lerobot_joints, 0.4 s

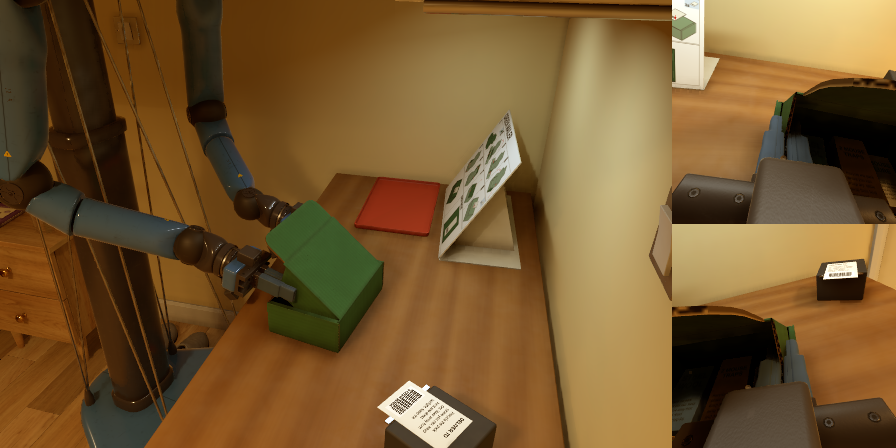R joints -29 -19 90 -101 -28 109, 474 -112 104, 98 2 -21, 2 -100 0, 7. L joints -36 -18 88 -96 -37 107, 471 97 104, 98 3 -21, 3 -100 1, 7. Torso joints 753. Base. Camera 900 -816 679, -38 80 -47, 90 43 0
{"right_j1.pos": -29.3, "right_j2.pos": -19.4, "right_j3.pos": 89.8, "right_j4.pos": -101.5, "right_j5.pos": -27.9, "right_j6.pos": 109.1, "right_grip.pos": 7, "left_j1.pos": -36.0, "left_j2.pos": -17.6, "left_j3.pos": 88.4, "left_j4.pos": -95.6, "left_j5.pos": -37.0, "left_j6.pos": 106.7, "left_grip.pos": 7, "t1.pos": 752.8, "forward.pos": 0.0, "left.pos": 0.0, "turn_left.pos": 0.0}

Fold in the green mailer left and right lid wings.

{"right_j1.pos": -29.2, "right_j2.pos": -19.4, "right_j3.pos": 89.9, "right_j4.pos": -101.3, "right_j5.pos": -27.8, "right_j6.pos": 109.0, "right_grip.pos": 23, "left_j1.pos": -36.2, "left_j2.pos": -17.6, "left_j3.pos": 88.7, "left_j4.pos": -94.9, "left_j5.pos": -37.2, "left_j6.pos": 106.1, "left_grip.pos": 5, "t1.pos": 752.7, "forward.pos": 0.1, "left.pos": 0.1, "turn_left.pos": 0.0}
